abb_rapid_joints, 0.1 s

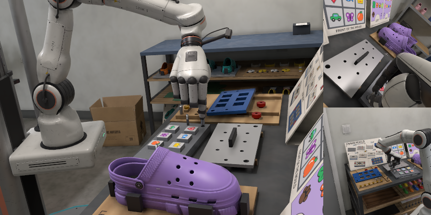R joints 10 13 100 -63 85 80, 564 -214 872, 1 2 -100, -17 -98 -2, 0, tips 22 51 176, 23 80 179, 9 62 100, -14 58 89, -30 56 80. Torso joints 333. Base. Camera 482 -1199 1224, -4 95 -31, 99 0 -11
MoveAbsJ [9.6,12.8,100.0,-62.5,85.1,79.6], vmax, fine, tool0;
g_MoveTo 0.0;
Set_thumb [21.8,50.8,176.4];
Set_index [22.6,80.3,178.5];
Set_middle [9.3,61.8,99.5];
Set_ring [-14.0,58.2,88.7];
Set_little [-30.2,56.4,80.1];
Set_torso [333.3];
Set_base [0.0,0.0,0.0];

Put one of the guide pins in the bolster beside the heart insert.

MoveAbsJ [10.0,12.9,100.1,-61.6,84.4,79.5], vmax, fine, tool0;
g_MoveTo 0.3;
Set_thumb [22.8,58.8,174.4];
Set_index [23.6,72.4,176.5];
Set_middle [9.3,61.7,95.5];
Set_ring [-14.0,59.2,84.5];
Set_little [-29.2,57.4,77.1];
Set_base [0.0,-0.2,0.0];
